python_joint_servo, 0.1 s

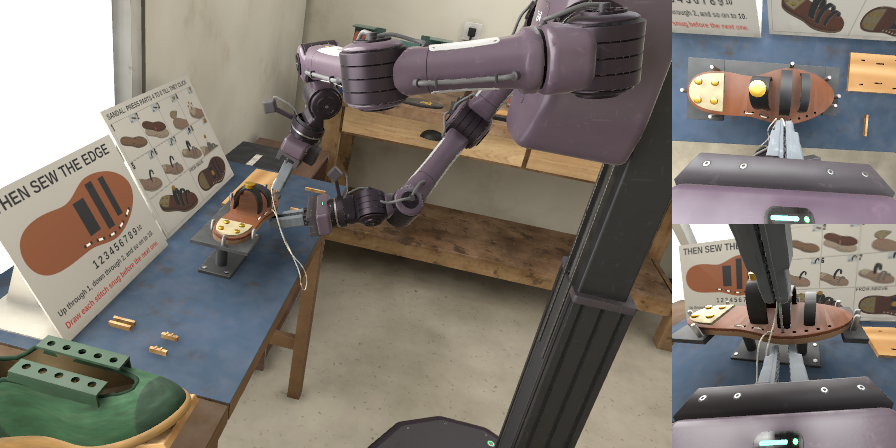R joints 23 20 -82 75 47 -22 -138, 556 -18 83, 93 20 -29, 21 -98 0, 12. L joints 76 8 -92 73 -72 -29 -31, 557 -17 170, 32 0 -95, -2 -100 -1, 1. Torso joints 860. Base. Camera 269 1064 646, 13 -89 -44, -97 -21 14
right.servo_j([0.403, 0.357, -1.430, 1.310, 0.827, -0.382, -2.407])
right.gripper.move(0.012)
left.servo_j([1.320, 0.148, -1.605, 1.272, -1.265, -0.509, -0.537])
left.gripper.move(0.001)
torso.move(0.860)
base.move(0.000, 0.000, 0.000)

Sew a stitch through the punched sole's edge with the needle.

left.servo_j([1.304, 0.146, -1.618, 1.258, -1.237, -0.515, -0.554])
left.gripper.move(0.000)
